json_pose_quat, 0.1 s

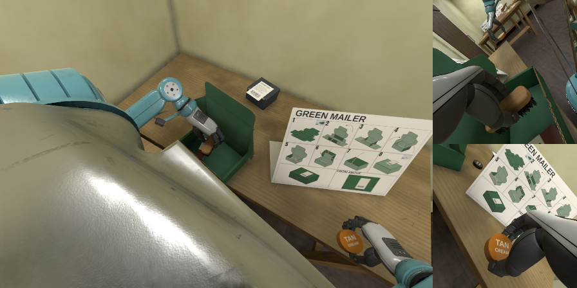R 345 -204 127, 0 0 -100, 82 57 0, 50, tips 15 14 124, 21 80 126, 4 78 125. L 293 290 125, 5 -14 -99, -33 93 -15, 31, tips 15 -23 124, 21 -70 125, 3 -70 125. Base. Head 45 60. Camera 83 47 658, 36 36 -86, 71 -71 0
{"right": {"position": [0.345, -0.204, 0.127], "rotation": [0.000, -0.466, -0.885, 0.002], "gripper": 0.050, "thumb": [0.015, 0.014, 0.124], "index": [0.021, 0.080, 0.126], "middle": [0.004, 0.078, 0.125]}, "left": {"position": [0.293, 0.290, 0.125], "rotation": [0.013, -0.167, 0.983, -0.073], "gripper": 0.031, "thumb": [0.015, -0.023, 0.124], "index": [0.021, -0.070, 0.125], "middle": [0.003, -0.070, 0.125]}, "base": [0.000, 0.000, 0.000], "head": [0.783, 1.041]}

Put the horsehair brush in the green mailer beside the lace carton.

{"right": {"gripper": 0.035, "thumb": [0.016, 0.028, 0.122], "index": [0.020, 0.071, 0.124], "middle": [0.004, 0.073, 0.124]}, "left": {"position": [0.295, 0.285, 0.088], "rotation": [0.014, -0.165, 0.983, -0.076], "gripper": 0.017, "thumb": [0.017, -0.038, 0.121], "index": [0.020, -0.060, 0.122], "middle": [0.004, -0.065, 0.124]}}
